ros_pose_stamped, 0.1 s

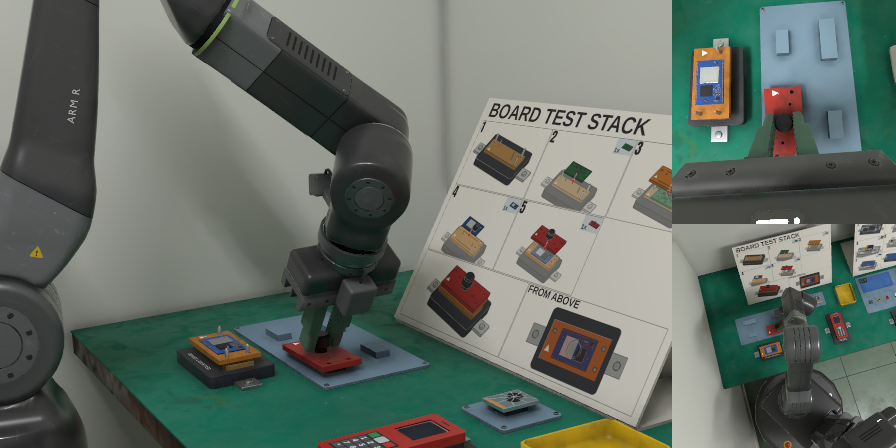R 340 -183 37, 26 46 -85, 87 -49 0, 21. Camera -600 -779 392, 84 51 -20, 51 -86 -4
pose: {position: {x: 0.3396, y: -0.1830, z: 0.0368}, orientation: {x: -0.831, y: -0.483, z: -0.238, w: 0.139}}
gripper: {position: 0.0208}

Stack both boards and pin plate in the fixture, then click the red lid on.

pose: {position: {x: 0.3394, y: -0.1831, z: 0.0433}, orientation: {x: -0.831, y: -0.483, z: -0.237, w: 0.139}}
gripper: {position: 0.0001}
